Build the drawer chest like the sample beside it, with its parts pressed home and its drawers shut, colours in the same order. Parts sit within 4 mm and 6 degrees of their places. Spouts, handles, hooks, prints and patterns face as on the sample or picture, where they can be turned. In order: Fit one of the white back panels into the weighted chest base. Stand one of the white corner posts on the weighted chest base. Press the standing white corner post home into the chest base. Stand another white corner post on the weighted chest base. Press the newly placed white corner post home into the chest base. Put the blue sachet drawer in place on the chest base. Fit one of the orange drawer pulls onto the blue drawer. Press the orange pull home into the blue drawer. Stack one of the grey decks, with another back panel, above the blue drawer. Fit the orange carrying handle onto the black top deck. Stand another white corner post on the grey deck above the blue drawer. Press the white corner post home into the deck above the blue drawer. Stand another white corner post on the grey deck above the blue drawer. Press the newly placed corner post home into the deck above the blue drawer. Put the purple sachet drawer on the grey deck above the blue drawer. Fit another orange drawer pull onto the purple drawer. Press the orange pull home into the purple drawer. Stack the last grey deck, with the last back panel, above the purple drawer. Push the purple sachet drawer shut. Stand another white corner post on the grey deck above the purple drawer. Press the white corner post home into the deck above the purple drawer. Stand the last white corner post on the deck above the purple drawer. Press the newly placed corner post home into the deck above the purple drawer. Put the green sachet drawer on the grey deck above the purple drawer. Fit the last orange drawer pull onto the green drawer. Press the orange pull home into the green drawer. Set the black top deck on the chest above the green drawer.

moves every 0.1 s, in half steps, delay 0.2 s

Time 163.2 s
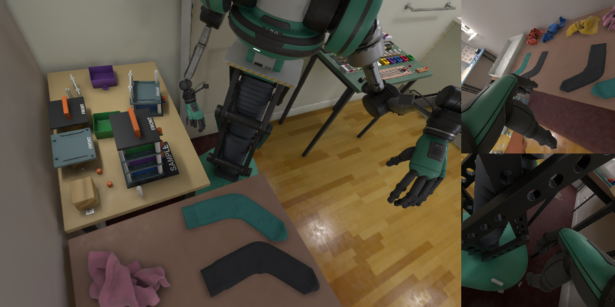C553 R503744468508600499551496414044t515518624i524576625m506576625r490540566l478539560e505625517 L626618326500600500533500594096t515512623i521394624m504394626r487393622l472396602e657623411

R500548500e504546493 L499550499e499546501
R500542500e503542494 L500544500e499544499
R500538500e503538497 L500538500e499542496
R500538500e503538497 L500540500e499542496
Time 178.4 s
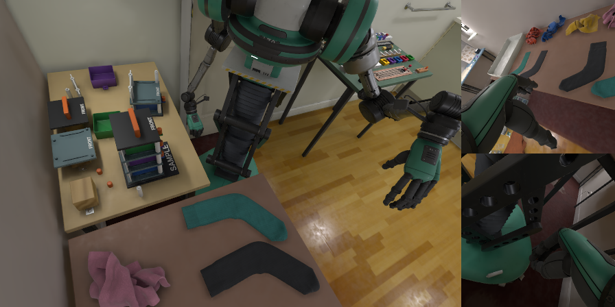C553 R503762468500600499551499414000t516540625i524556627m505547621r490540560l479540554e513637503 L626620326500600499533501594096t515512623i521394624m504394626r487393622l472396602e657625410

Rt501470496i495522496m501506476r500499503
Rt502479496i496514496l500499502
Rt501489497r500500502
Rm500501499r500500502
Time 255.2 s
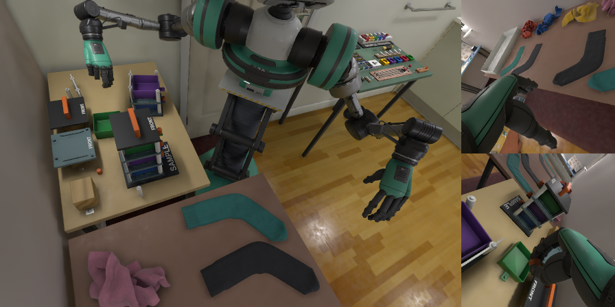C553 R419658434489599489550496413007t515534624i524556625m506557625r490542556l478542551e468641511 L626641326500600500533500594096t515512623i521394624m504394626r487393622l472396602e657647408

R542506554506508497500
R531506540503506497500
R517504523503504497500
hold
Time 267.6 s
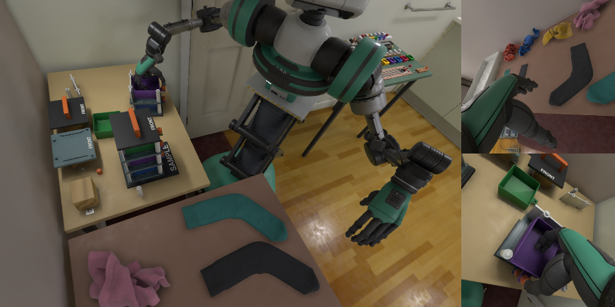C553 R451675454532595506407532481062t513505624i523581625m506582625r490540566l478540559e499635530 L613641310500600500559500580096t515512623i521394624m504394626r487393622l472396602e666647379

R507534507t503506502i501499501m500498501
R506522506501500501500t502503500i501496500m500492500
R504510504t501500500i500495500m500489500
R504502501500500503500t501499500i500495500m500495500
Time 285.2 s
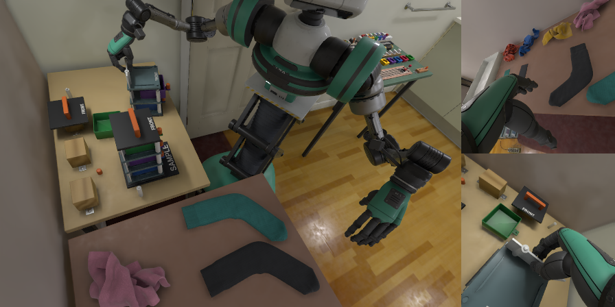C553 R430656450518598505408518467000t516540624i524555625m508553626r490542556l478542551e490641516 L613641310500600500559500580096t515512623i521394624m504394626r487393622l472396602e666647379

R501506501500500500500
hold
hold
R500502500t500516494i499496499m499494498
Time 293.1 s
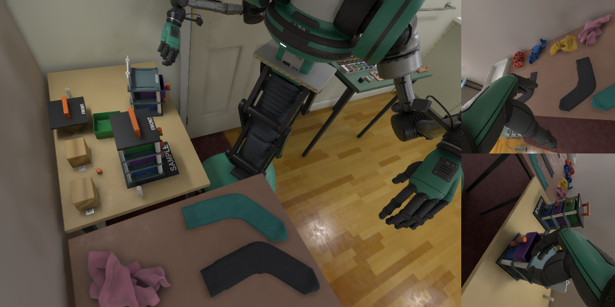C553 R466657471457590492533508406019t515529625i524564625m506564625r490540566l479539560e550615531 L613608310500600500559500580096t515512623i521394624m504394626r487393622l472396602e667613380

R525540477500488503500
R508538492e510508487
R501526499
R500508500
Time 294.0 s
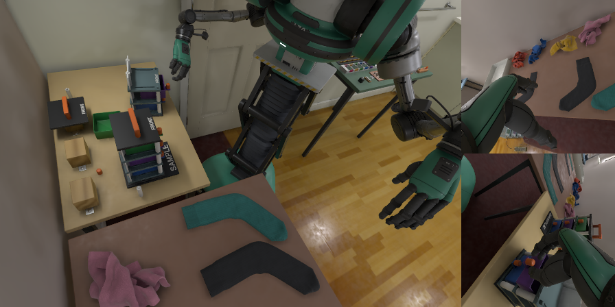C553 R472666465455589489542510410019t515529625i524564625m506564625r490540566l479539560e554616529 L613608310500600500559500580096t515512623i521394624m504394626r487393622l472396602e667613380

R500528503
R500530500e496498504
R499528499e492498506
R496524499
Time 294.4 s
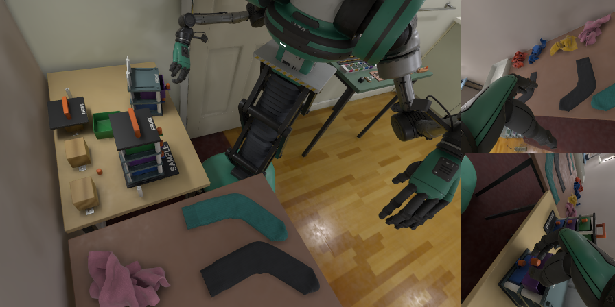C553 R472671466455589489542509410019t515529625i524564625m506564625r490540566l479539560e553616529 L613608310500600500559500580096t515512623i521394624m504394626r487393622l472396602e667613380

R492516497
R487508499
R487502496
R486500494
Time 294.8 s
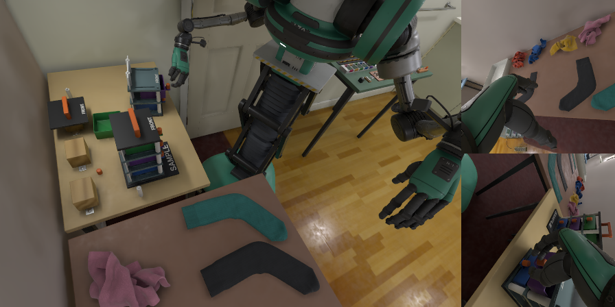C553 R471675465455589489542509410019t515529625i524564625m506564625r490540566l479539560e551617529 L613608310500600500559500580096t515512623i521394624m504394626r487393622l472396602e667613380

R486500494
R486500494
R486500494
R489498494
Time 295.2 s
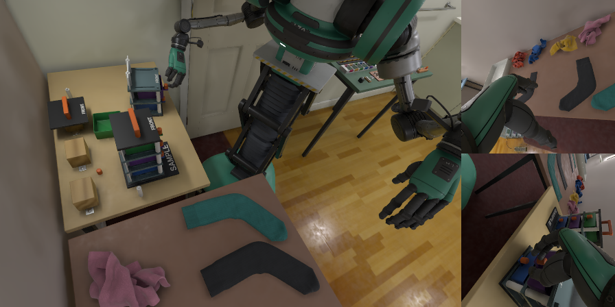C553 R468675464455589488542509410019t515529625i524564625m506564625r490540566l479539560e548618528 L613608310500600500559500580096t515512623i521394624m504394626r487393622l472396602e667613380

R490498496
R492500497
R496500499
hold
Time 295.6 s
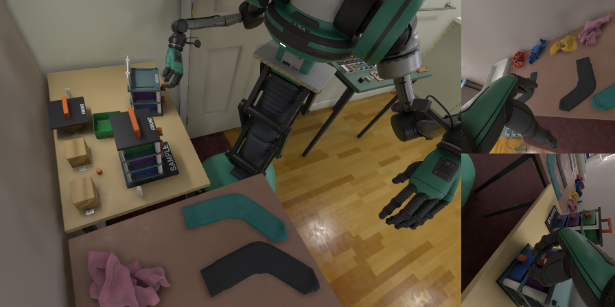C553 R465675463455589489542509410019t515529625i524564625m506564625r490540566l479539560e546619528 L613608310500600500559500580096t515512623i521394624m504394626r487393622l472396602e667613380

hold
R504500501
R508498503
R510494501
R510486501
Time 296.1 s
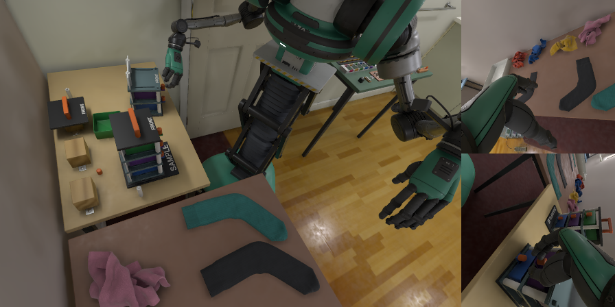C553 R466675463455589489542509410019t515529625i524564625m506564625r490540566l479539560e546619528 L613608310500600500559500580096t515512623i521394624m504394626r487393622l472396602e667613380

R507470501
R501454504
R490438518501506499500
R479432535501512499500
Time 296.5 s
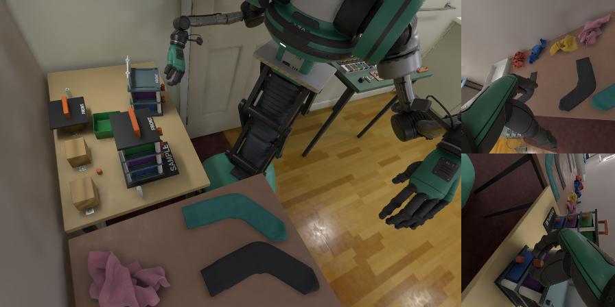C553 R467669464455589489542510410019t515529625i524564625m506564625r490540566l479539560e547617530 L613608310500600500559500580096t515512623i521394624m504394626r487393622l472396602e667613380

R463446559501518496500
R448466578504526493500
R429484579503532492500
R417496567501534490500
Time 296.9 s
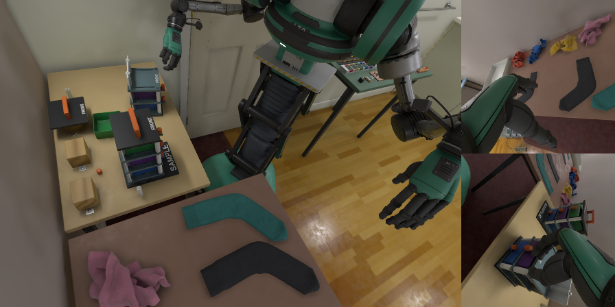C553 R460658476457590496530510405019t515529625i524564625m506564625r490540566l479539560e545614533 L613608310500600500560500580096t515512623i521394624m504394626r487393622l472396602e667613380

R402506544501536490500
R393512523501536490500e418516480
R391516499500536492500
R395516480497536492500
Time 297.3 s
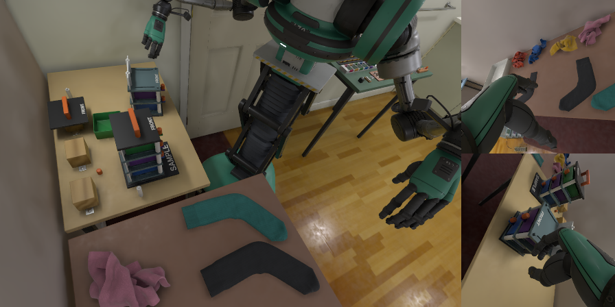C553 R441659487465593507505509401019t515529625i524564625m506564625r490540566l479539560e531616532 L613608310500600500559500580096t515512623i521394624m504394626r487393622l472396602e667613380

R405512459497536492500
R419506442496536493500
R438498421493536493500
R455492407493536493500
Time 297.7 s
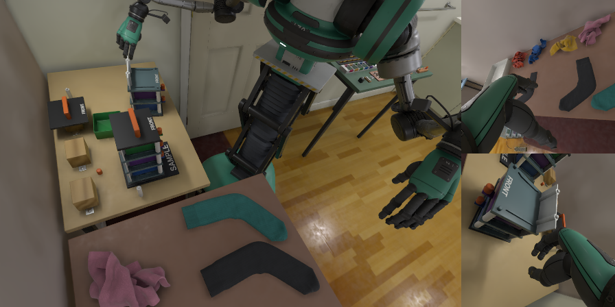C553 R421662480475596512480507402019t515529625i524564625m506564625r490540566l479539560e513618524 L613608310500600500559500580096t515512623i521394624m504394626r487393622l472396602e667613380

R470488405493532496500
R484486414494526497500
R491488429494518497500
R493492448494514500500
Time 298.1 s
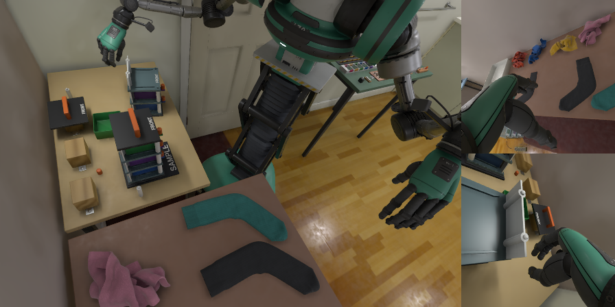C553 R414660461483598513458505410019t515529625i524564625m506564625r490540566l479539560e503620514 L613608310500600500559500580096t515512623i521394624m504394626r487393622l472396602e667613380

R496496473
R500498492
R501500499500500500500
hold
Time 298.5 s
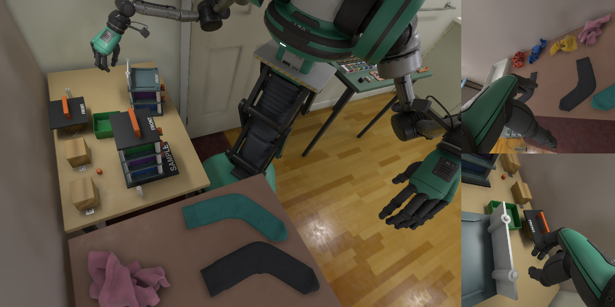C553 R413659454484598512452503412019t515529625i524564625m506564625r490540566l479539560e501621511 L613608310500600500560500580096t515512623i521394624m504394626r487393622l472396602e667613380

R500500500
hold
R503500506 B501499502
R509500514500502500500 B501496506
R516500521500504500500 B502493510
R520500528500506500500 B503491513
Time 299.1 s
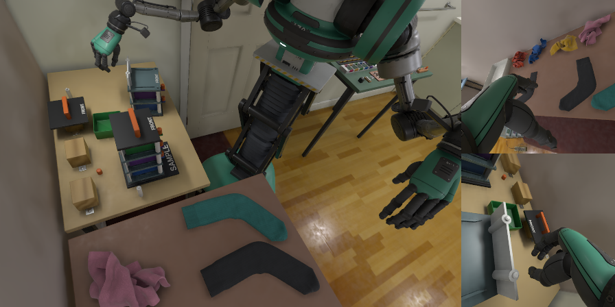C553 R413659454484598512452503412019t515529625i524564625m506564625r490540566l479539560e501621511 L613608310500600500559500581096t515512623i521394624m504394626r487393622l472396602e667613381

R523502534499508499500 B505489516
R526502537499508499500 B505487518
R527500538500508500500e540510517 B505487520
R528500540501508499500 B506487520
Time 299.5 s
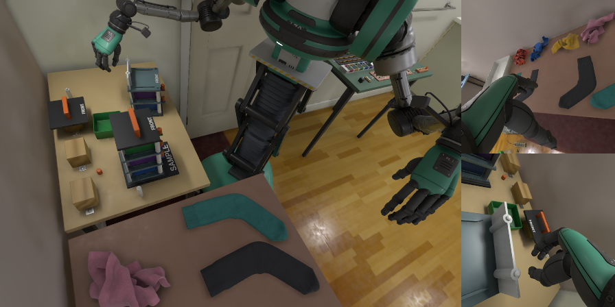C553 R413659455484598511451502413019t515529625i524564625m506564625r490540566l479539560e501622513 L615608313500600500555500583096t515512623i521394624m504394626r487393622l472396602e665613386

R531500540501508499500 B506487520
R528500537500508500500 B505487519
R524500532500506500500 B504488517
R521500530500506500500 B504490515
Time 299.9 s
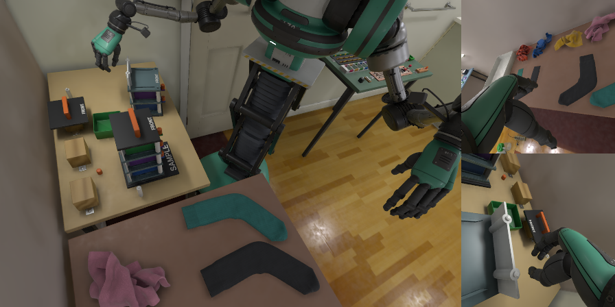C553 R413659454484598512451502413019t515529625i524564625m506564625r490540566l479539560e500624514 L617608317500600500550500587096t515512623i521394624m504394626r487393622l472396602e663613393

R517500523 B503493511
R510498513 B502495507
R507498504
R503500500501502499500
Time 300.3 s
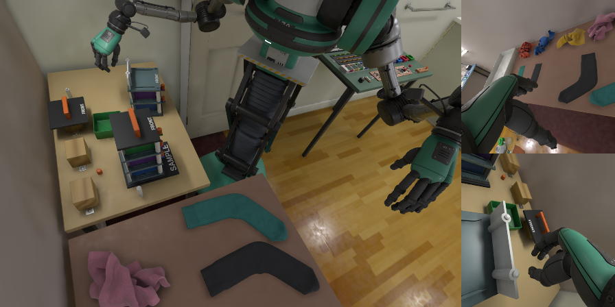C553 R412659455484598511452502412019t515529625i524564625m506564625r490540566l479539560e499624515 L618608319500600500547500588096t515512623i521394624m504394626r487393622l472396602e661613396

hold
R500498500500500500500
hold
hold
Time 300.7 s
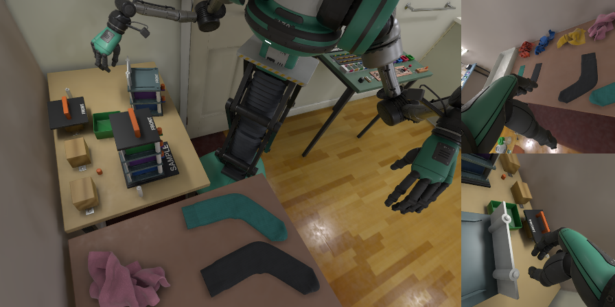C553 R413659455484598512451503413019t515529625i524564625m506564625r490540566l479539560e499624515 L618608319500600500547500588096t515512623i521394624m504394626r487393622l472396602e661613396

hold
R483504497499506499500t500495500i500505500m500505500
R465510493497512497500t500490500i500511500m500511500
R445514490494518494500t500489500i500511500m500511500
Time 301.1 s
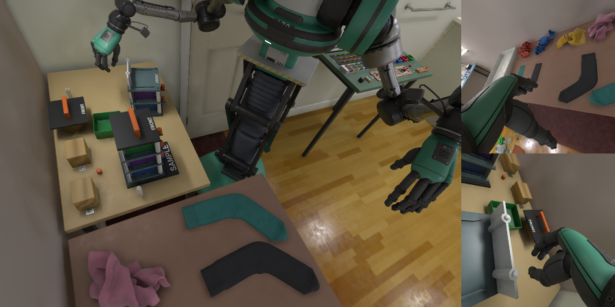C553 R411659455485598512450503413022t515528625i524565625m506565625r490540566l479539560e498624514 L618608319500600500547500588096t515512623i521394624m504394626r487393622l472396602e661613396

R429518486493522493500
R417524485492526494500i500503500
R409528483490528496500
R407528483489530494500
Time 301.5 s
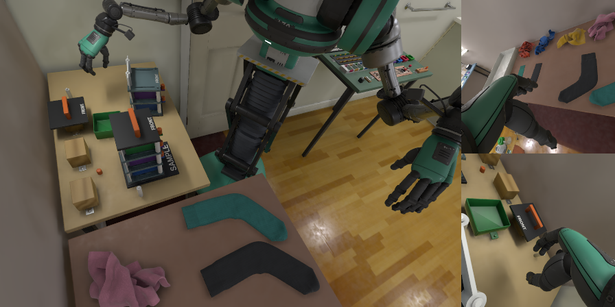C553 R398664452491599509437502422043t515518625i524576625m506576625r490540566l479539560e488625506 L618608319500600500547500588096t515512623i521394624m504394626r487393622l472396602e661613396

R407526483489530494500
R408526485489530497500
R414528487490530499500
R435536489493524499500
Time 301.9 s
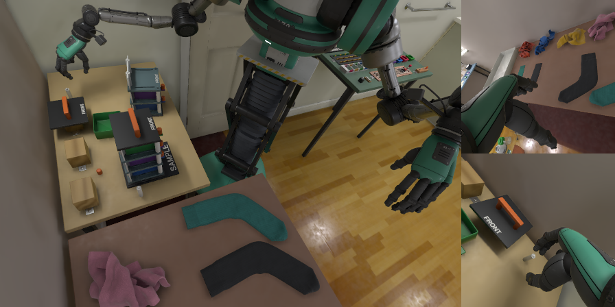C553 R378670448498600502422500437043t515518625i524576625m506576625r490540566l479539560e475621493 L618608319500600500547500588096t515512623i521394624m504394626r487393622l472396602e661613396

R455544492494514500500
R477546497496508501500
R493538499
R501524499
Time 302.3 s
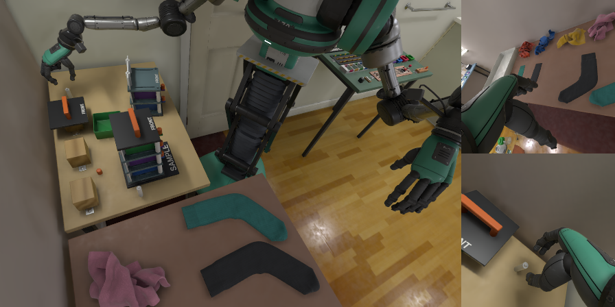C553 R368679445499600498415498447043t515518625i524576625m506576625r490540566l479539560e467617483 L618608319500600500547500588096t515512623i521394624m504394626r487393622l472396602e661613396

hold
hold
hold
R501508501t500507500i500495500m500495500
R501520501501500501500t500513500i500489500m500489500
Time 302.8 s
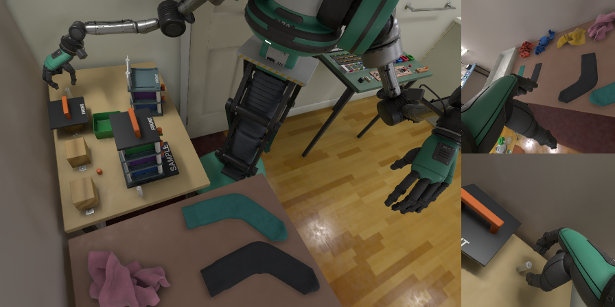C553 R368682445499600498415498448043t515518625i524576625m506576625r490540566l479539560e467617482 L618608319500600500547500588096t515512623i521394624m504394626r487393622l472396602e661613396

R500528500t500513500i500488500m500488500
R500530500t500512500i500488500m500488500
R500528500t500502499i500499500m500499500
R500522500t500507498i499497499m500497499r500501499l500500499
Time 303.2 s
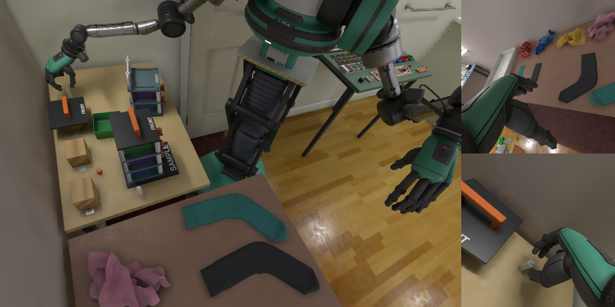C553 R368687445498600498415498448020t515530625i524565625m506565625r490540566l479539560e466617481 L618608319500600500547500588096t515512623i521394624m504394626r487393622l472396602e661613396

R500512500t500503500i500495500m500496500r500501500l501500500
R500506500t500503499i500497499m500497499
Rt501507498i500496499m500497499r500500498l500500498
Rt501511496i499496498m499496498r500500497l500500497
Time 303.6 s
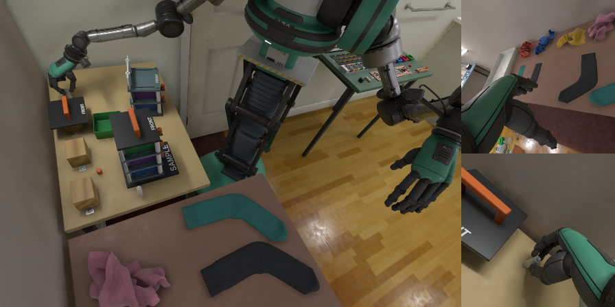C553 R368690445498600498415497448010t515535624i524560626m507560625r490541566l479539559e465616479 L618608319500600500547500588096t515512623i521394624m504394626r487393622l472396602e661613396

hold
Rt501511496i499494498m500495498r500500497l501501497
Rr500500497
Ri499493498l501501498
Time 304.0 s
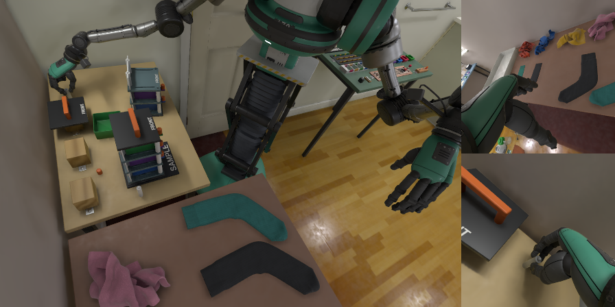C553 R368691445498600498415497448007t515537623i524560625m506559624r490541563l479539557e465616479 L618608319500600500547500588096t515512623i521394624m504394626r487393622l472396602e661613396

Rr500500497l500500498
Rt501508498i499495499m499496499l500500498
Rr500501497l500500498
Rl500501498
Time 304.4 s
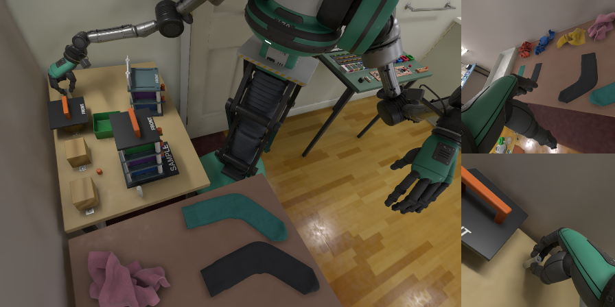C553 R368691445498600498415497448007t515537623i524559625m506559624r490541559l479540554e465616479 L618608319500600500547500588096t515512623i521394624m504394626r487393622l472396602e661613396

R500498500t501510497i499494498
R501482501500498500500r499501499
R507464504500496500500
R527452516500488500500
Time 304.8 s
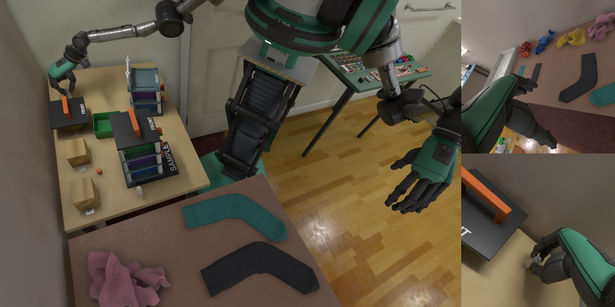C553 R368690445498600498415498447007t515537623i524559625m506559625r490541557l479541551e466617480 L618608319500600500547500588096t515512623i521394624m504394626r487393622l472396602e661613396

R552452530499478499500t502511497i498493498m500495498r500501499l500501499
R574458540499470499500t502512496i498492498m500494498
R582462545499464499500t502513495i498492497
R585466548499464499500i498491497m500494498e558514569
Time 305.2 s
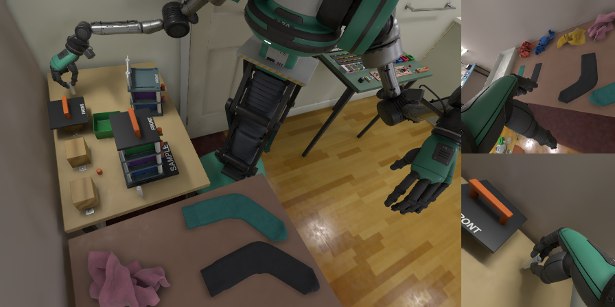C553 R376681450498600498421497438006t515538624i524559625m506559625r490542556l478542551e475622493 L618608319500600500547500588096t515512623i521394624m504394626r487393622l472396602e661613396

R585466551500466497500e558508564
R585466554500468497500
R584464555499468499500
R581464555499470499500
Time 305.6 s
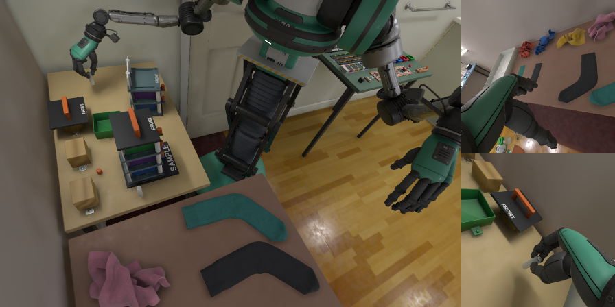C553 R394673461499600497439497421006t515537623i523559625m506558625r490543556l478542551e488624508 L618608319500600500547500588096t515512623i521394624m504394626r487393622l472396602e661613396

R581464555500472497500
R581462558500474497500
R581462555499474499500
R582460548499472499500
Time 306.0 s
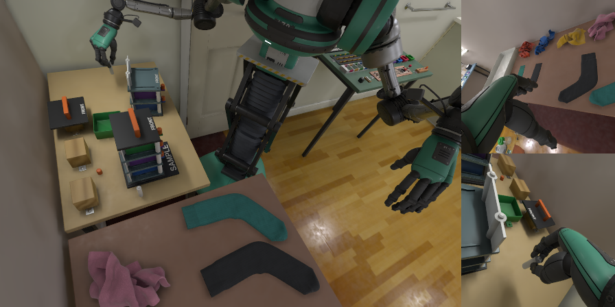C553 R411665473499600497457497410006t515537623i523559625m506558625r490543556l478542551e500621519 L618608319500600500547500588096t515512623i521394624m504394626r487393622l472396602e661613396

R586458538500472497500
R589454521500472497500
R589452504500472497500
R585452480500474497500
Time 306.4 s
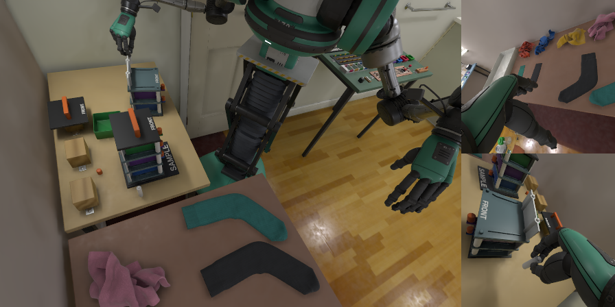C553 R429656482500600496475497403006t515537623i523559625m506558625r490543556l478542551e513618526 L618608319500600500547500588096t515512623i521394624m504394626r487393622l472396602e661613396

R576456460499478499500
R564472450499482499500
R551492455500486497500
R530514473500492497500
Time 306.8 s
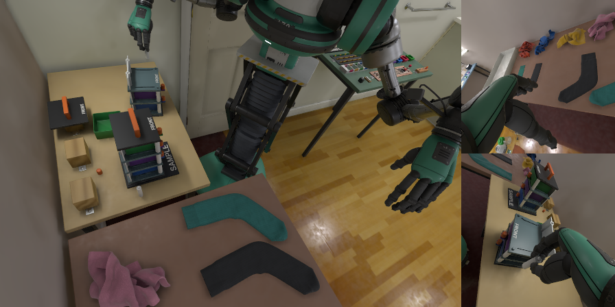C553 R446646477500600496492496400006t515537623i523559625m506558625r490543556l478542551e521616528 L618608319500600500547500588096t515512623i521394624m504394626r487393622l472396602e661613396

R511530489499496499500
R501524499
hold
hold
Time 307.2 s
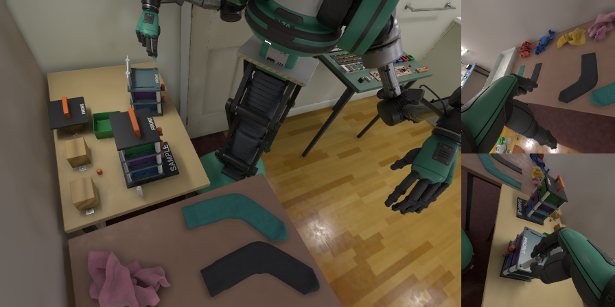C553 R452649472502600497498497400006t515537623i523559625m506558625r490543556l478542551e523616527 L618608319500600500547500588096t515512623i521394624m504394626r487393622l472396602e661613396

hold
R500500497494500500500
R503502497492502500500
R501502499493502499500t501513496i499491497
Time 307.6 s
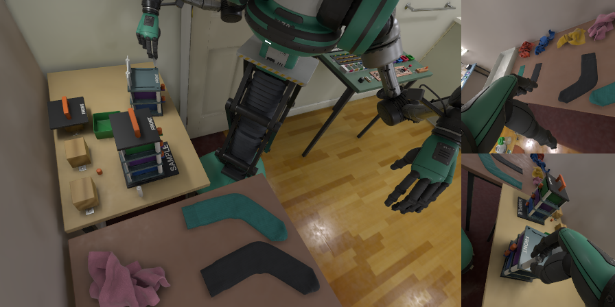C553 R452650472502600495498495400006t515537623i523559625m506558625r490543556l478542551e524617527 L618608319500600500547500588096t515512623i521394624m504394626r487393622l472396602e661613396

R500502500497500500500
hold
hold
hold
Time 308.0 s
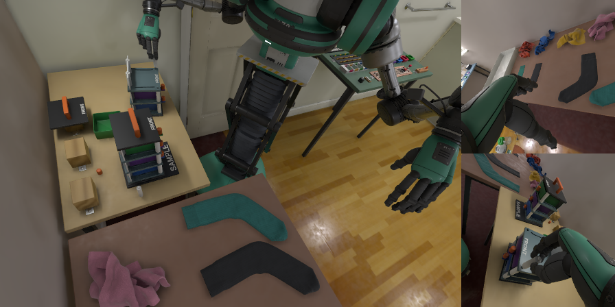C553 R452650471502600492497492400006t515537624i524558625m506558625r490543556l478542551e525617526 L618608319500600500547500588096t515512623i521394624m504394626r487393622l472396602e661613396

R500500500
R501502501t501512496m501495498
R501504501501500501500
R500506500
R500508500
R500510500t501511496i498493497m499496498
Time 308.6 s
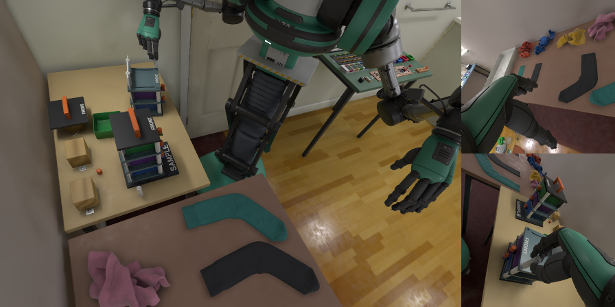C553 R452651472501600492497492400006t515537624i524558625m507558625r490543556l478542551e525617526 L618608319500600500547500588096t515512623i521394624m504394626r487393622l472396602e661613396

R500512500t501510496
R499514499
Rt501513496i498492497m500495498
hold
